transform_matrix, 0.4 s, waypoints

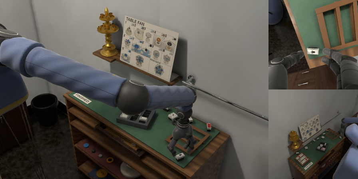R 616 -771 80, 2 0 -100, 93 -38 2, 59, tips 0 -42 177, 15 40 178, -15 40 178. Base. Camera -388 -1335 1238, 62 55 -56, 66 -75 -1
matrix: 0.378 0.925 0.018 0.616 0.926 -0.378 -0.005 -0.771 0.002 0.018 -1.000 0.080; gripper: 0.059; thumb: 0.000 -0.042 0.177; index: 0.015 0.040 0.178; middle: -0.015 0.040 0.178
base: 0.000 0.000 0.000

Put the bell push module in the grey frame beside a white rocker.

matrix: 0.378 0.926 0.019 0.615 0.926 -0.378 -0.005 -0.771 0.003 0.019 -1.000 0.053; gripper: 0.046; thumb: 0.000 -0.032 0.176; index: 0.015 0.033 0.177; middle: -0.015 0.033 0.177
base: 0.000 0.000 0.001
